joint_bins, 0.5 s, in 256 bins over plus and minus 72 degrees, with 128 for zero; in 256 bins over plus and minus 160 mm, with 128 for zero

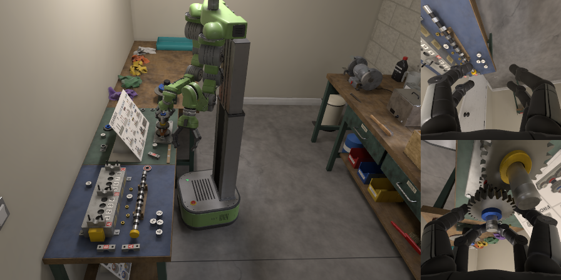R joints -51 -33 59 71 93 149 149, 317 -70 932, 13 -49 -86, 97 25 1, 75, tips 19 -45 146, 18 46 146, -18 4 140, -18 -5 140. L joints 62 -25 72 86 125 142 35, 281 570 1130, 18 34 -93, -88 47 0, 64, tips 18 40 146, 18 -40 147, -18 -40 146, -18 40 147. Torso joints 841. Base. Camera 483 1741 2023, -22 -78 -58, -97 23 5

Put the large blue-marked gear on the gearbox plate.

128 129 125 129 130 126 130 96 129 92 140 126 178 150 128 152 146 128 104 146 128 128 128 128 128 128 128 129 128 128 128 128 128 128 128 128 128 128 128 128 128 128 128 128
